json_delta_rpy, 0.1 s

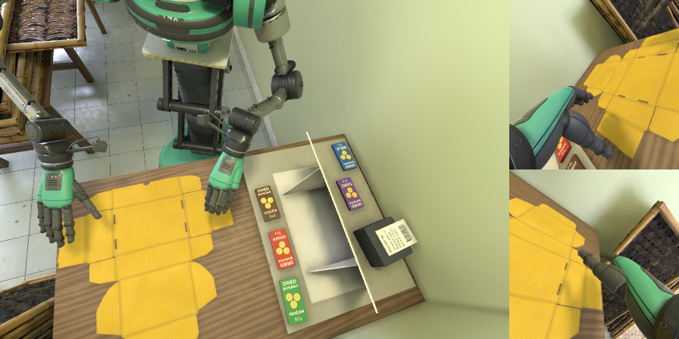R 588 -171 937, 17 2 -99, 98 11 17, 45, tips 76 81 88, 26 137 105, 4 145 111, -16 135 107, -36 117 93. L 498 181 964, 17 -4 -98, -95 25 -18, 96, tips 15 12 123, 21 -106 124, 4 -106 125, -13 -107 122, -28 -104 102. Base. Camera 711 230 1606, -42 7 -91, -9 99 12

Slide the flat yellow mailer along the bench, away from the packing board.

{"right": {"grip": 0.29, "index": {"index_x": 0.1, "index_y": 0.9, "index_z": -1.5}, "middle": {"middle_x": -0.9, "middle_y": 2.4, "middle_z": -2.8}, "ring": {"ring_x": -0.5, "ring_y": 0.0, "ring_z": -1.0}}}
